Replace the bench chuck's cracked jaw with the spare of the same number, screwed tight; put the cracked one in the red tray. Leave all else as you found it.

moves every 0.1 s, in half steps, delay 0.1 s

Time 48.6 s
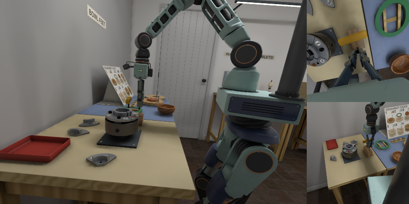C513 R486542413500600500504500600011e545410428

R500536500
R500526500
R502520499
R502518499
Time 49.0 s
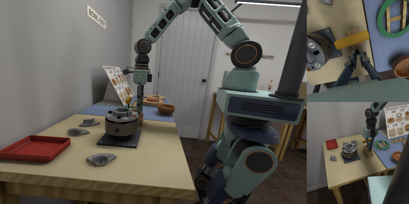C513 R486549412500600500504500600011e541413428

R500512500
hold
hold
R500500500500500500516
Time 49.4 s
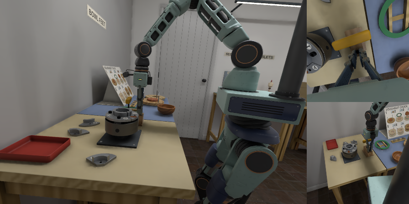C513 R486551412500600500504500600011e540414428

hold
hold
hold
hold
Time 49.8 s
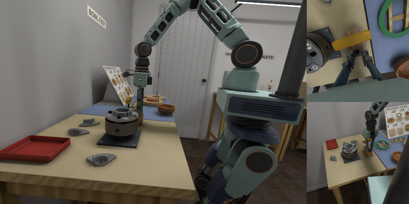C513 R486551412500600500504500600028e540414428

hold
R500494500
R500480500
R497460488499516498500
R494442464500542496500
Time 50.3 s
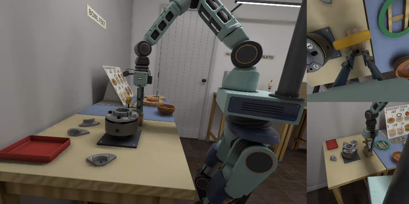C513 R486548412500600500506500600028e543412428

R491436439500568494500
R490438422497586493500
R487450415495596493500
R487470415495598493500
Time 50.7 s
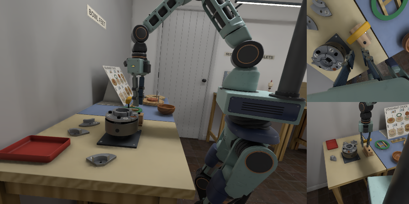C513 R484535398504600497556500583028e545407417

R486486413493600494500
R487496415491600495500
R488500423492590497500
R490502444496566500500
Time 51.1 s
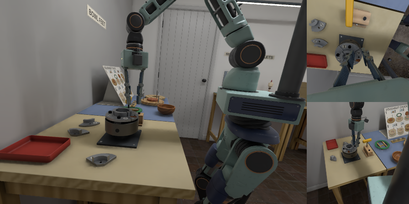C513 R481532379503599489598500522028e544406407

R495502465496540500500
R498502486498518501500
R499500498498504501500
hold
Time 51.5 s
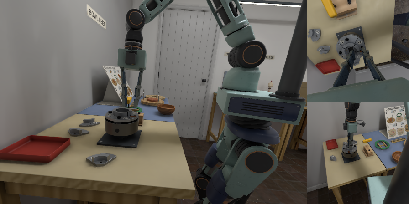C513 R480532373499599487600500496028e544406405

hold
R500512500500500500500
R501522502500502500500
R501524502
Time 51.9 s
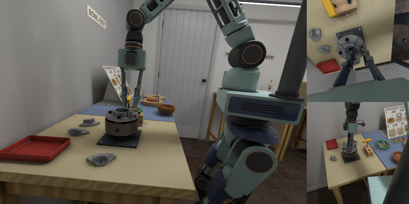C513 R480534373499599486600500496028e543407405

R500522500
R500520500
R500516500
R500508500
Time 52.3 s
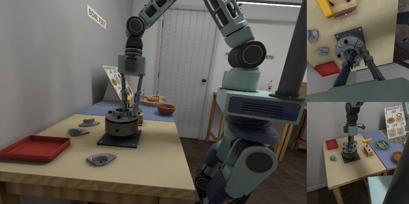C513 R480538373499599486600500495028e541409405

hold
hold
R500500500500500500472
hold
